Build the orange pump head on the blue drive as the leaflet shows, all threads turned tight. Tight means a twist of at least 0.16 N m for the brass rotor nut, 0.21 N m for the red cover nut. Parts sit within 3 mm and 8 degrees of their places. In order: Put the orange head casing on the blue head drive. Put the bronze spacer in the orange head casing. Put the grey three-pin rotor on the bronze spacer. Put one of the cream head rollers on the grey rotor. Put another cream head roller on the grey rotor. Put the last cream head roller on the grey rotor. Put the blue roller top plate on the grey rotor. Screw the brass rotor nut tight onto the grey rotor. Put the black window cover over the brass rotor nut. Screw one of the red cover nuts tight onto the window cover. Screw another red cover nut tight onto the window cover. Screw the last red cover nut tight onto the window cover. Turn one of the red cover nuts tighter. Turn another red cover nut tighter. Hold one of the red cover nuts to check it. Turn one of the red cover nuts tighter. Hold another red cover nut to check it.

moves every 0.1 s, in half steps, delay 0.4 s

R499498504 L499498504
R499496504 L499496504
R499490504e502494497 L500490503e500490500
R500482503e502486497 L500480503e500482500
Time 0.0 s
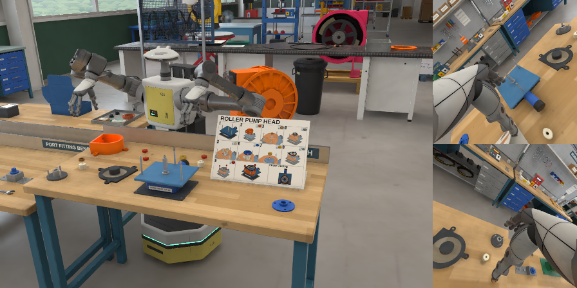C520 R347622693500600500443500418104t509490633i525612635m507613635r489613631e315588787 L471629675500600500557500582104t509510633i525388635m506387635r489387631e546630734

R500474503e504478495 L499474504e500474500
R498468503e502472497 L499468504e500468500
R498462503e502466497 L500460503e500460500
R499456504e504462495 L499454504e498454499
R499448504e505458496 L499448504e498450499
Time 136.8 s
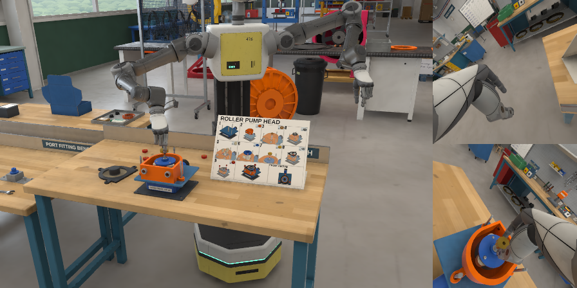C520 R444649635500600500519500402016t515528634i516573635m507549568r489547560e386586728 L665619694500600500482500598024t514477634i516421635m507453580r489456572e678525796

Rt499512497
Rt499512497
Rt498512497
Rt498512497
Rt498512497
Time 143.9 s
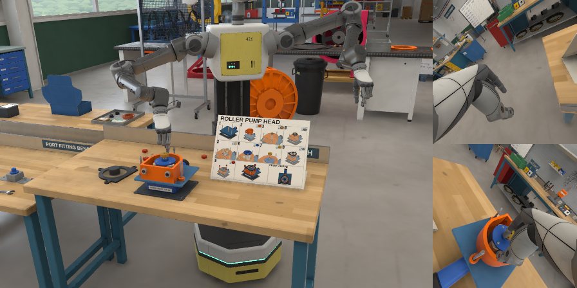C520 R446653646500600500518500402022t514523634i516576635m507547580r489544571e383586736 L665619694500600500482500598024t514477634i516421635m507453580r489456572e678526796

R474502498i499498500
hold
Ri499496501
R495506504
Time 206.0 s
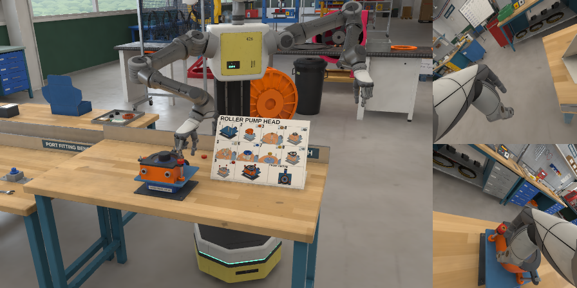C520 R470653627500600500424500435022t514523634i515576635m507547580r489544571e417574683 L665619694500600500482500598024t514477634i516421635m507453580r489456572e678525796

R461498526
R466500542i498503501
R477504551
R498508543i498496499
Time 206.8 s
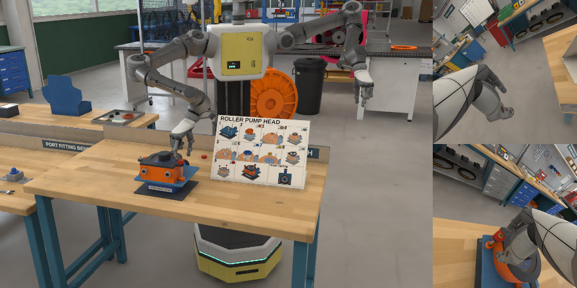C520 R464652625500600499424499435025t514523634i517582636m507547580r489544571e413571685 L666619694499600500482500598024t514477634i516421635m507453580r489456572e678525796

R519498452i501501501
R493500460i501502501
R468500476
R459498505i500501500
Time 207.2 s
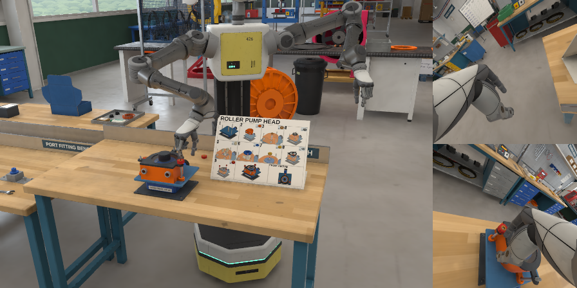C520 R470653627500600500424500435022t514523634i515577635m507547580r489544571e417573683 L665619694500600500482500598024t514477634i516421635m507453580r489456572e678525796

R461498526
R471500526i498502500
hold
R494506511i498496499
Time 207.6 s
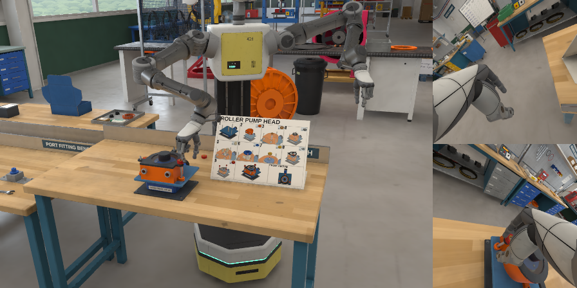C520 R470653618500600500424500435022t514523634i517576636m507547580r489544571e420573681 L666619694499600500482500598024t514477634i516421635m507453580r489456572e678525796

Ri498495499
Ri499495499
R498506509i500495500
R493506522
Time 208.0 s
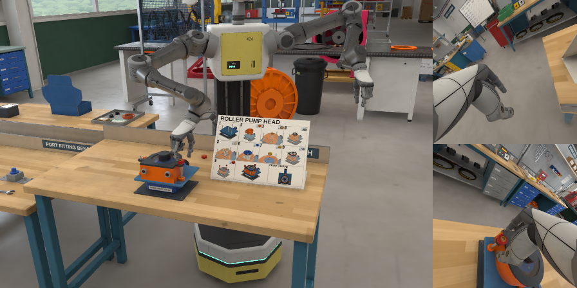C520 R465652621500600499424499434025t514523634i517582636m507547580r489544571e415572683 L665619694499600500482500598024t514477634i516421635m507453580r489456572e678525796

R490506537i500495500
R499506542i500494500
R516506532i501495500
R532500511i501500500
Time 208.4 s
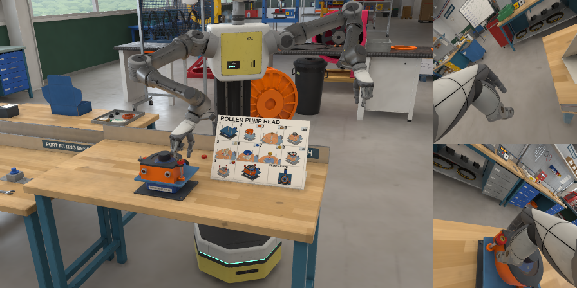C520 R465652621499600499424499435024t514523634i515580635m507547580r489544571e415572683 L666619694499600500482500598024t514477634i516421635m507453580r489456572e678525796

R539498491i500502500
R532498467i500503500
R517498453
R490500463
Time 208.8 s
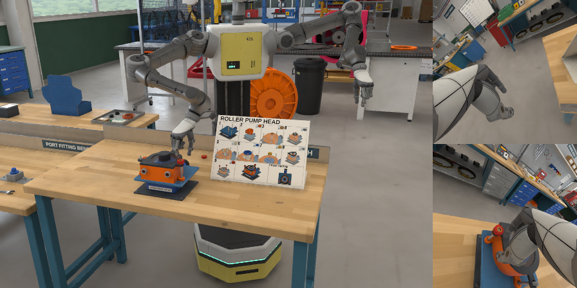C520 R465653628500600500424500435022t514523634i516575635m507547580r489544571e414572685 L665619694500600500482500598024t514477634i516421635m507453580r489456572e678525796

R468500479e490502507
R459498505e475500517
R458498526
R463502543i498506501
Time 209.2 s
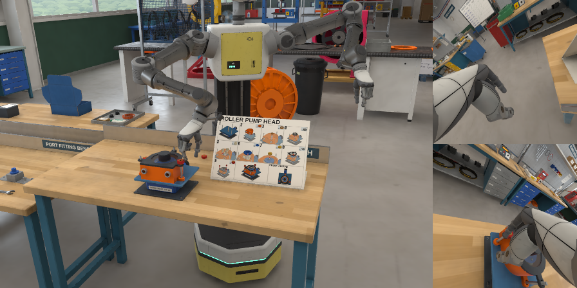C520 R472653622500600500424500435022t514523634i516577635m507547580r489544571e420574680 L666619694499600500482500598024t514477634i516421635m507453580r489456572e678525796

R472504551
R495508544i497496500
R516506529i498496500
R534502508i500498500
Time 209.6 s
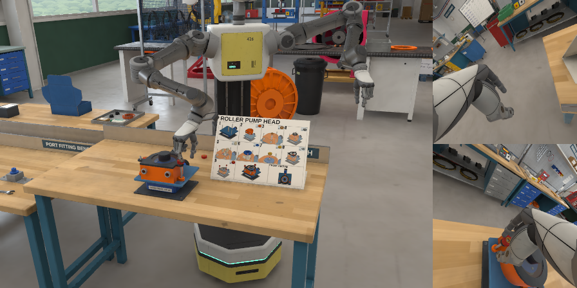C520 R467653619500600499425500434024t514523634i519581636m507547580r489544571e416573683 L666619694499600500482500598024t514477634i516421635m507453580r489456572e678525796

R540500490
R531498468
R516496452
R490498460
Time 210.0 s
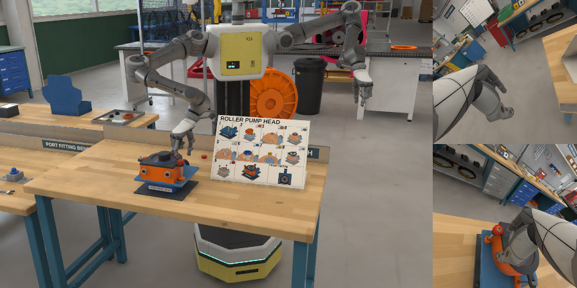C520 R465653628500600499424500435024t514523634i515579636m507547580r489544571e413573685 L665618695500600500482500598024t514477634i516421635m507453580r489456572e678525796

R468500479i500502500
R459500505
R458500526i499505500
R463502543
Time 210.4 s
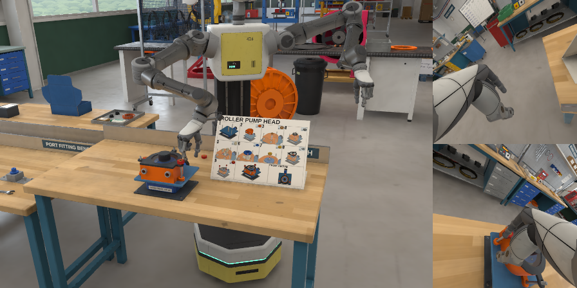C520 R472653622500600500424500435022t514523634i516577635m507547580r489544571e420574680 L666619694499600500482500598024t514477634i516421635m507453580r489456572e678525796

R475504551i498500500
R497506545i498497500
R516506529i498496500
R531502508i499497500
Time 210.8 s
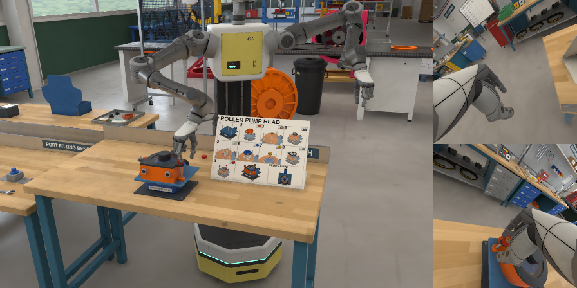C520 R467653619500600499425500434024t514523634i519581636m507547580r489544571e417572682 L666619694499600500482500598024t514477634i516421635m507453580r489456572e678525796

R538500489i501498500
R533498469
R517496453
R490500460
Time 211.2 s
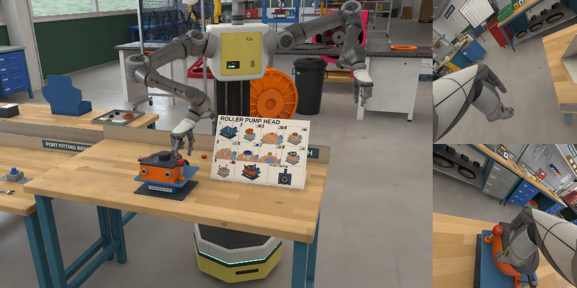C520 R465653628500600499424500435024t514523634i515580635m507547580r489544571e414572685 L665618695500600500482500598024t514477634i516421635m507453580r489456572e678525796

R467500478i500502500
R459498505
R459498525i498506501
R468502526i498507501
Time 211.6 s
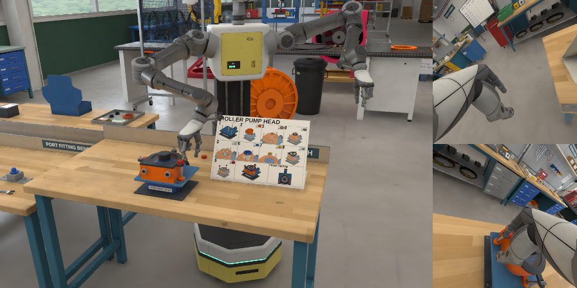C520 R472653622500600500424500435022t514523634i517576635m507547580r489544571e420574680 L666619694499600500482500598024t514477634i516421635m507453580r489456572e678525796

R480504520i497500500
Ri497498500
hold
Ri498498500
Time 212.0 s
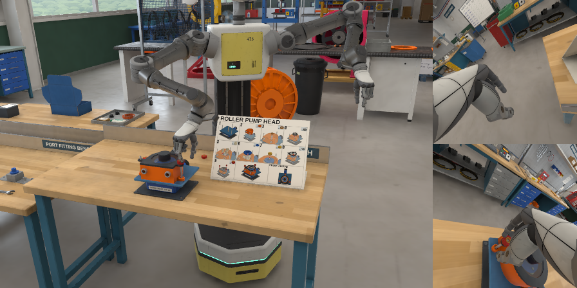C520 R467653619500600499425500434024t514523634i519580636m507547580r489544571e417572682 L666619694499600500482500598024t514477634i516421635m507453580r489456572e678525796

hold
Ri500498500
R498508509
R499508512i500497500
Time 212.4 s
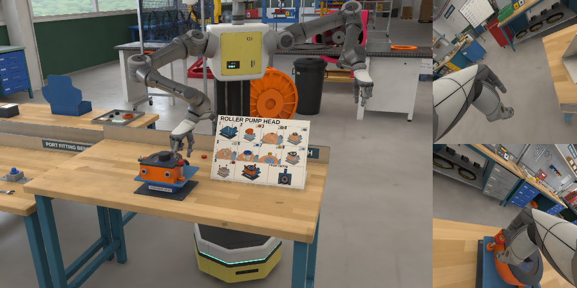C520 R464652621500600499424499435024t514523634i515580635m507547580r489544571e415572683 L665619695500600500482500598024t514477634i516421635m507453580r489456572e678525796

Ri501496500
hold
Ri501495500
R500508507
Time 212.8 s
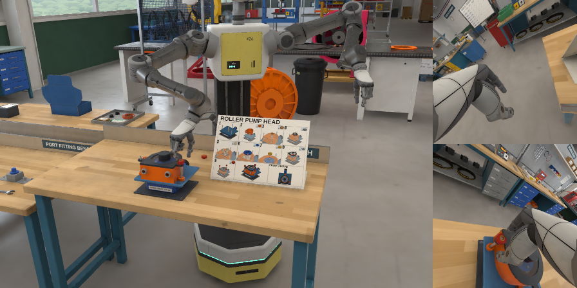C520 R465653621499600499424499435024t514523634i515580635m507547580r489544571e415572683 L666619694499600500482500598024t514477634i516421635m507453580r489456572e678525796

R500504507i501494499
R500490507i501493499
R500474510502498497500
R504458525501488498500
R505454546500478500500t500499500i500503500
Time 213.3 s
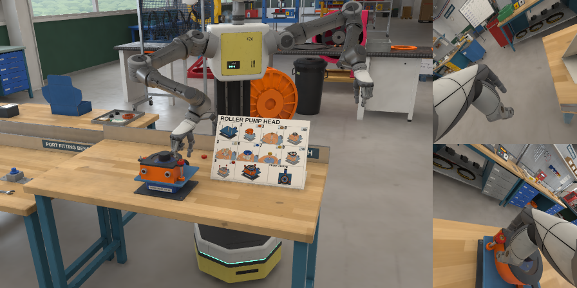C520 R465652622499600499424499435025t514523634i516581636m507547580r489544571e415572683 L666619694499600500482500598024t514477634i516421635m507453580r489456572e678525796

R509466569500470500500i500505500
R512484584501466498500e462484531
R512496588501464498500e462490534
R513504590502464501500
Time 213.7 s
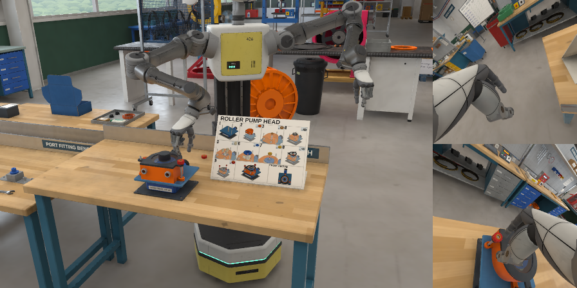C520 R465646625500600500428500430021t514523634i517575635m507547580r489544571e413569684 L666619694499600500482500598024t514477634i516421635m507453580r489456572e678525796

R513508590502464501500
R513512590503466500500
R513514590501466498500
R512516588501464498500
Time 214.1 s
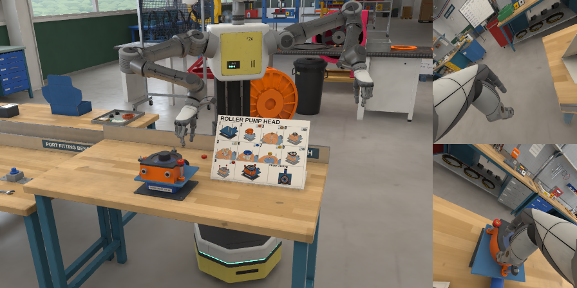C520 R468643643500600499449499414025t514522634i517580635m507547580r489544571e404564691 L665619694499600500482500598024t514477634i516421635m507453580r489456572e678525796

R513518587501464498500
R512520581501468498500
R507516558500478500500
R505508531500486500500
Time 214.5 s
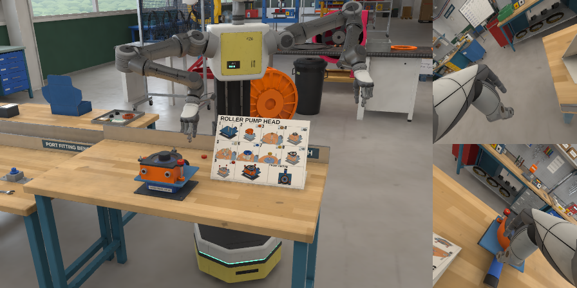C520 R472646663500600500474499404025t514522634i517580635m507547580r489544571e399563697 L666619694499600500482500598024t514477634i516421635m507453580r489456572e678525796

R503506520503492500500
R501506518503494500500
R501506518500492500500
R501504518498492499500
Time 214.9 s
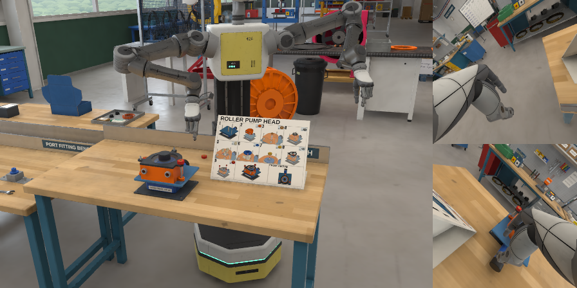C520 R474650677500600499494499400025t514522634i517580635m507547580r489544571e395564702 L665619694499600500482500598024t514477634i516421635m507453580r489456572e678525796

R502504521500492500500
R511508523501492498500e485546531
R509508522501492498500e470590575
R503506520500492500500e465618608
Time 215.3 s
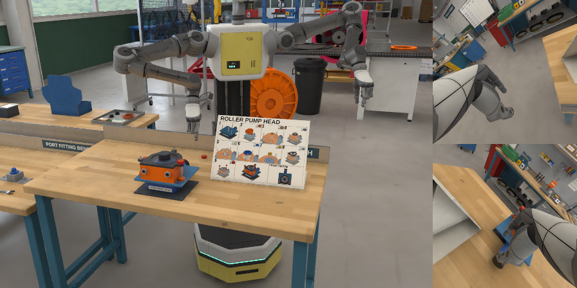C520 R475651681500600500500500400025t514522634i517580635m507547580r489544571e395565703 L666619694499600500482500598024t514477634i516421635m507453580r489456572e678526796

R497506520498492499500e473630634
R498508523498492499500e493638647
R498508523497492500500e516640654
R502508521497490500500e547646662
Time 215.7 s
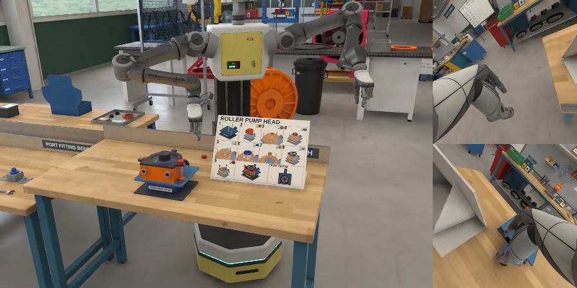C520 R477653685500600501507501400025t514522634i517580635m507547580r489544571e391575711 L666619694499600500482500598024t514477634i516421635m507453580r489456572e678525796

R502510521497492500500e581646670
R502510521497492500500e621644672
R498512526497490500500e649624665
R498524546499482502500e585550630
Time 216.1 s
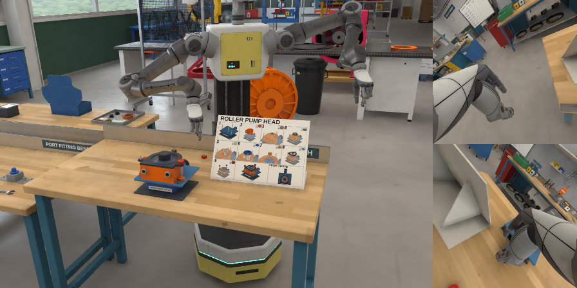C520 R477654690500600501514501401025t514522634i517580635m507547580r489544571e390604741 L665619694499600500482500598024t514477634i516421635m507453580r489456572e678525796

R506538566499472502500e475464574
R510548574499466502500e412418532
R508554570498466499500e410412508
R508560563500464497500e426424492
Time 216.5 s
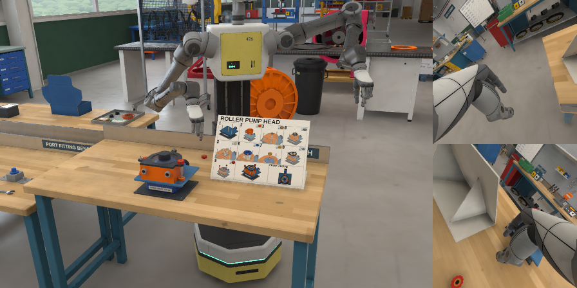C520 R478657695501600501522500402025t514522634i517580635m507547580r489544571e413633777 L666619694499600500482500598024t514477634i516421635m507453580r489456572e678526796

R507566558502464497500
R506566542501468498500e464462478
R504562525501474498500e467470453
R500548513501484498500e478482456
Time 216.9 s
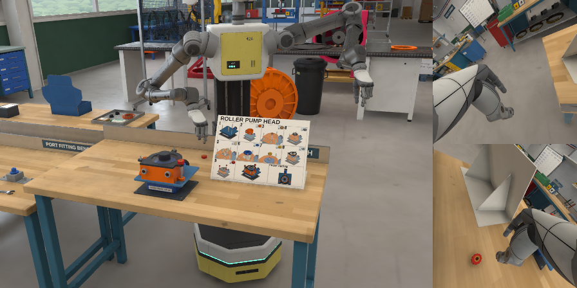C520 R480668710499600499545500411025t514522634i517580635m507547580r489544571e402621787 L665619694499600500482500598024t514477634i516421635m507453580r489456572e678526796

R498534503501492498500e492496477
R499518502e499500492
hold
hold
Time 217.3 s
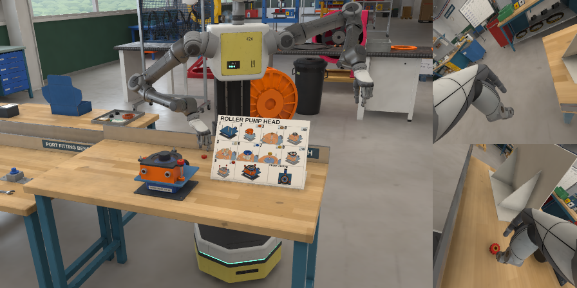C520 R482681718499600500564500423025t514522634i517580635m507547580r489544571e393612782 L666619694499600500482500598024t514477634i516421635m507453580r489456572e678526796

hold
hold
hold
hold
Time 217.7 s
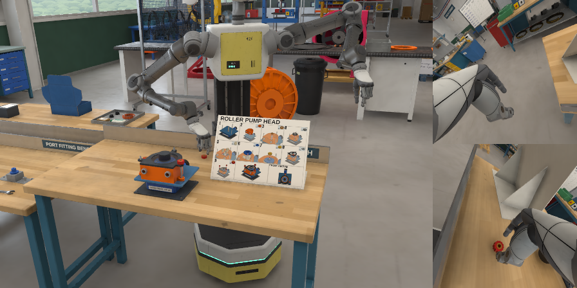C520 R481685718500600500566500424025t514522634i517580635m507547580r489544571e392611779 L665619694500600500482500598024t514477634i516421635m507453580r489456572e678526796

R497514500
R498528499e501506488
R498530499e499504482
R499522502e498502483
R499512502e499500492
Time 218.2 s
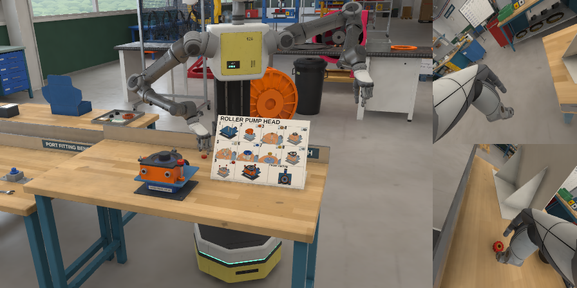C520 R482685718500600500566500424025t514522634i517580635m507547580r489544571e392611779 L666619694499600500482500598024t514477634i516421635m507453580r489456572e678526796

Re500500497
hold
Rt500502500
Rt501505500i500496500
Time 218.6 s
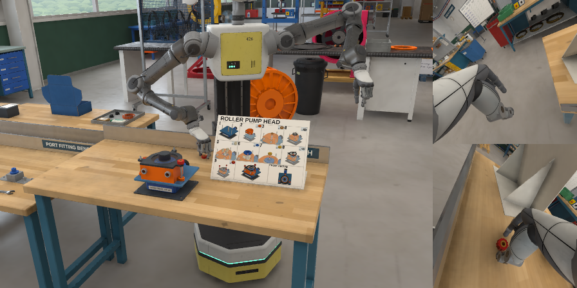C520 R482691717500600500565500424025t514522634i517580635m507547580r489544571e392612776 L666619694499600500482500598024t514477634i516421635m507453580r489456572e678526796

Rt501508500i499493500
Rt502510500i500490500
Rt501505500
Rt500503499i501497499m500500499r500500499
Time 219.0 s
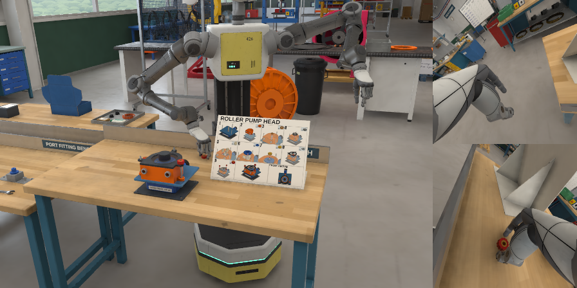C520 R482691717500600500565500424024t514523634i517580635m507547580r489544571e392612775 L666619694499600500482500598024t514477634i516421635m507453580r489456572e678526796

Rt500507498i501493498m500500497r500500497
Rt501511497i502490497m500500496
Rt500511497r500500497
Rt501511497i501490497m500500497r500500497
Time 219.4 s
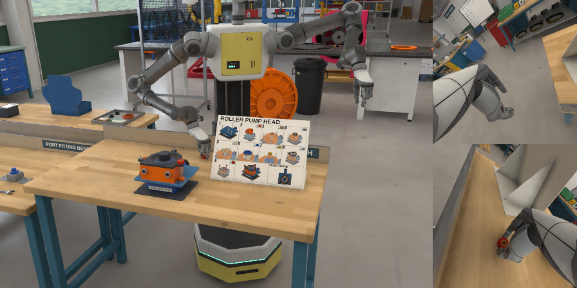C520 R482691717500600500565500424013t515531634i516572635m507547580r489544571e392612775 L666619694499600500482500598024t514477634i516421635m507453580r489456572e678526796

Rt501511497m500500497r500500497
Rt501510498m500500497r500500497
Rt501510498m500500497r500501497
Rt501511498i501490498m500500497r500501497
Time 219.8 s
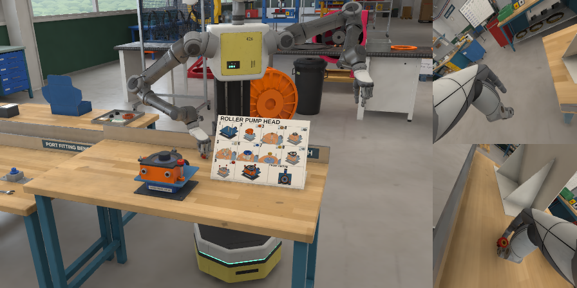C520 R482691717500600500565500424011t516532633i517571635m507547576r489544567e392612775 L666619694499600500482500598024t514477634i516421635m507453580r489456572e678526796

Rt501511497m500500497r500501497
hold
Rt501510497i502489497m500501498r500501498
hold
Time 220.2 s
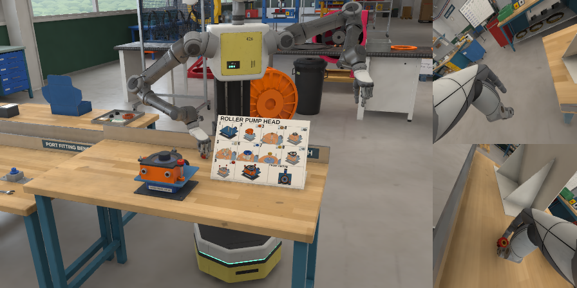C520 R482691717500600500565500424011t516532634i517571634m507547572r489544563e392612775 L666619694499600500482500598024t514477634i516421635m507453580r489456572e678526796

R498500499
Rt501510497m500501499r500501500
hold
hold
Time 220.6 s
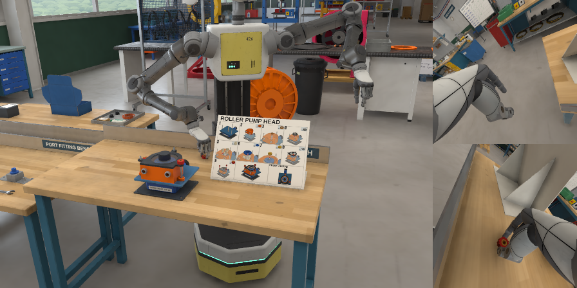C520 R482691717500600500565500424011t516532634i517571635m507548569r489546560e392612775 L666619694499600500482500598024t514477634i516421635m507453580r489456572e678526796

R499482502500502500500
R497462500500504500500
R492444494500510500500
R486432485500516500500
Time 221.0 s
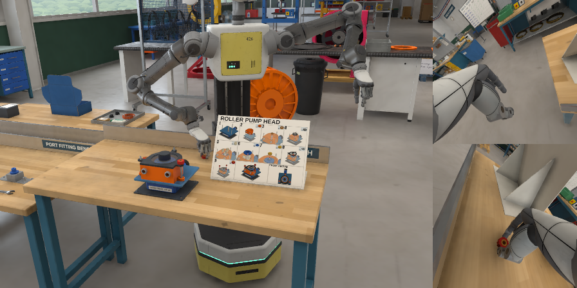C520 R482691717500600500565500424012t516532634i517571635m507549568r489547560e392612775 L666619694499600500482500598024t514477634i516421635m507453580r489456572e678526796

R475422469500522500500
R465420454500526500500e486480495
R455426444500526500500e485478486
R450432436499526502500
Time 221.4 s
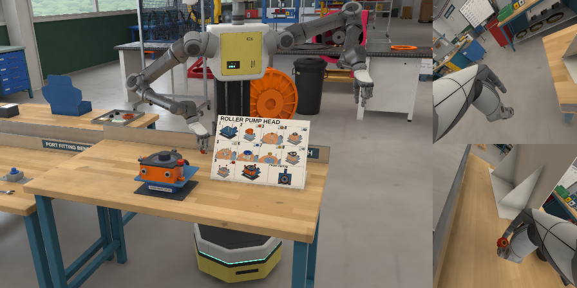C520 R480682716500600500561500421012t516532634i517571635m507549568r489547560e391610776 L666619694499600500482500598024t514477634i516421635m507453580r489456572e678526796

R447440431499526502500
R442446427499526502500
R442452424498526499500
R442456424498526499500
